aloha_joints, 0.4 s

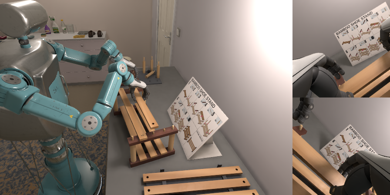R joints 63 17 -48 100 30 -97 44, 551 -73 247, 0 0 -100, 99 15 0, 31, tips 16 24 124, 22 70 125, 5 70 125. L joints 62 22 -44 112 31 -106 64, 524 99 281, 3 -17 -98, -99 -15 0, 46, tips 15 -16 124, 21 -78 125, 4 -77 126. Torso joints 334. Base. Camera 438 -840 767, 16 82 -55, 98 -19 0
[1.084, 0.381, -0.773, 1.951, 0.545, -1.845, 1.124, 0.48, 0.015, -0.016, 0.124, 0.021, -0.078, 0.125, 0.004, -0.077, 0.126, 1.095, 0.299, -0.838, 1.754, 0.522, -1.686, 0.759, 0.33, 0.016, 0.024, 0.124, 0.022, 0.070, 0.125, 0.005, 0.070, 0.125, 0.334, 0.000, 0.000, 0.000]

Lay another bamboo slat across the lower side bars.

[1.072, 0.384, -0.778, 1.950, 0.536, -1.832, 1.125, 0.48, 0.015, -0.016, 0.124, 0.021, -0.078, 0.125, 0.004, -0.077, 0.126, 1.085, 0.303, -0.841, 1.752, 0.519, -1.674, 0.755, 0.17, 0.019, 0.051, 0.116, 0.021, 0.052, 0.120, 0.004, 0.060, 0.122, 0.334, 0.000, 0.000, 0.000]
